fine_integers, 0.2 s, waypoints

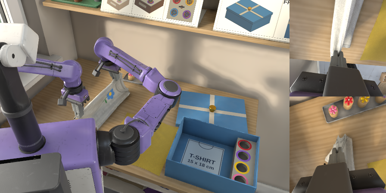R 587 -262 108, 27 -20 -94, -60 -80 0, 5. L 357 -91 108, 0 0 -100, -60 -80 0, 4. Base. Camera -447 -211 841, 76 -14 -64, -18 -98 1
58673,-26179,10755,28421,-9406,4946,451,35739,-9119,10792,29783,-9908,-6,374,0,0,0

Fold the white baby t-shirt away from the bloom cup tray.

57474,-27792,12662,28125,-9297,5645,399,34581,-10659,12678,29787,-9915,-21,352,28,0,-3
